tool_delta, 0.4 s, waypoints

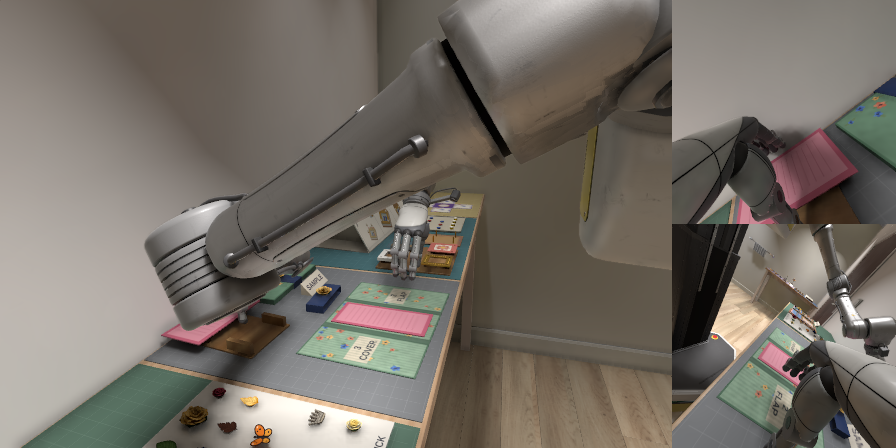R 165 364 920, -5 99 -13, -39 -14 -91, 99, tips 9 -7 133, 25 109 135, 6 109 135, -11 109 131. L -250 384 793, -12 99 5, 91 13 -39, 103, tips 9 9 133, 25 -108 136, 7 -111 136, -11 -112 131. Camera 426, -1 27 96, 100 4 0

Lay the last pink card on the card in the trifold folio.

R501500501500500500499t500501500i500499500m500500500r500500500 L500500502499500500501t500501500i501496499m501495499r500499500
